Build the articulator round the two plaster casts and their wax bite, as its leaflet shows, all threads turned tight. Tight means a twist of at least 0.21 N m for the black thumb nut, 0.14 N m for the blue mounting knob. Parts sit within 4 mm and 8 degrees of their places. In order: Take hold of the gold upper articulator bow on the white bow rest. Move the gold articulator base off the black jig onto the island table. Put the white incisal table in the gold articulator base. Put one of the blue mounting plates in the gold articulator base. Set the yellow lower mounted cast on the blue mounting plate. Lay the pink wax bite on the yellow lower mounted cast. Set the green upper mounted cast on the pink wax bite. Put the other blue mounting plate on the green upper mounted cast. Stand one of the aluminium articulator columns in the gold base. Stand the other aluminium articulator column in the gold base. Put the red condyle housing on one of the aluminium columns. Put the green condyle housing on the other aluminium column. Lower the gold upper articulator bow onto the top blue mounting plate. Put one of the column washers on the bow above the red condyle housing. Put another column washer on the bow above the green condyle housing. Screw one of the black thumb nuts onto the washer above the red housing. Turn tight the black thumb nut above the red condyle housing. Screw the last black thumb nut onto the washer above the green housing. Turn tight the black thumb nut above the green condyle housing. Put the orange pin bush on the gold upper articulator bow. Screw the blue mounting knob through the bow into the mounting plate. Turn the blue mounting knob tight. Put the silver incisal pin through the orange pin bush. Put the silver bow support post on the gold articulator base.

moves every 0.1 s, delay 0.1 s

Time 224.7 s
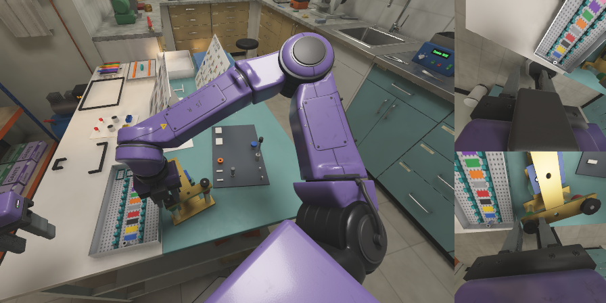C549 R459619305500600500584500555036e533540335 L399604275500600500585500552042e390535193 E460549

R500500500500430500500
R500500500500431500500
R500500500500431500500
R500500500500431500500
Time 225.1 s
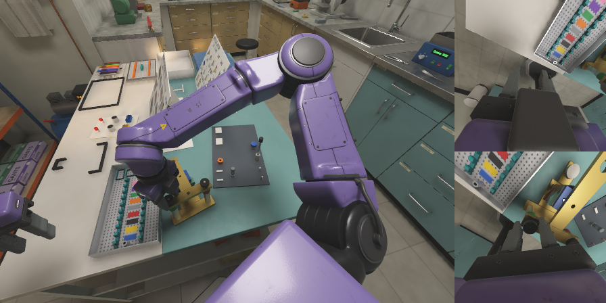C549 R459619305500600500517500599036e533540335 L399604275500600500585500552042e390535193 E460549

R500500500500431500500
R500500500500431500500
R500499500500431500500
R500499500500430500500
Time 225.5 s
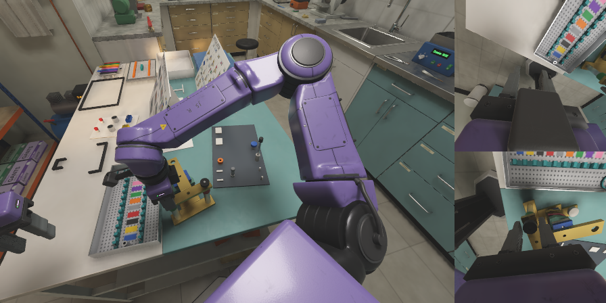C549 R459619305500600500440500580036e533540335 L399604275500600500585500552042e390535193 E460549

R500500500500430500500
R500500500500430500500
R500500500499431500500
R500500500499431500500
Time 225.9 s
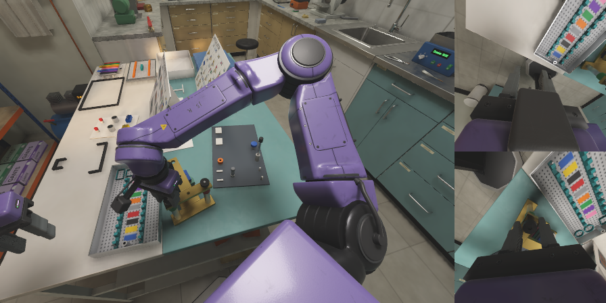C549 R459618305500600500400500510036e533540335 L399604275500600500585500552042e390535193 E460549

R501500500500431500500
R501500500500431500500
R500500500500431500500
R500500500500431500500
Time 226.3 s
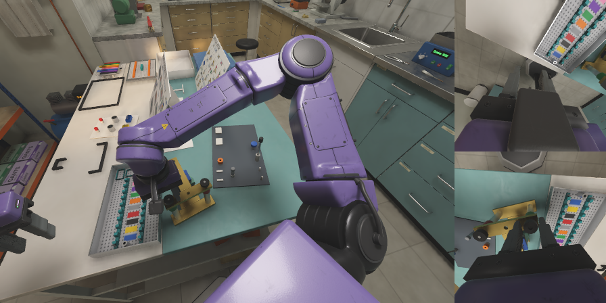C549 R459618305500600500424500435036e534541336 L399604275500600500585500552042e390535193 E460549

R500500500500434500500
R500500500500453500500
R500500500500475500483
hold
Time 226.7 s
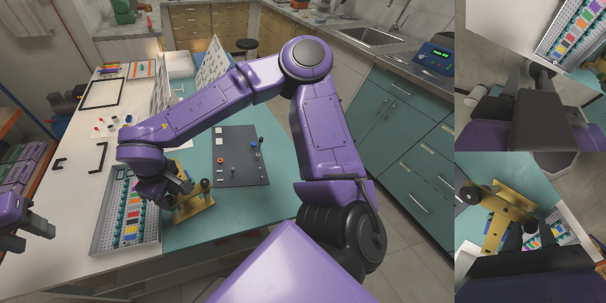C549 R459618305500600499476499403027e534541336 L399604275500600500585500552042e390535193 E460549

R500500500
hold
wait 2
R500500500500524500500e499496498
R500500500500548500500
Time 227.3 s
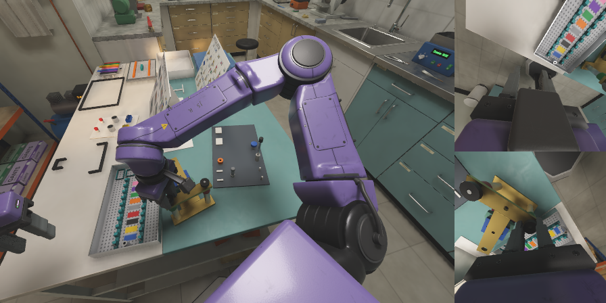C549 R459619305500600500476500403027e534541336 L399604275500600500585500552042e390535193 E460549

R500500500500567500500
R500500500500572500500
R500500500500573500500
R500500500500573500500
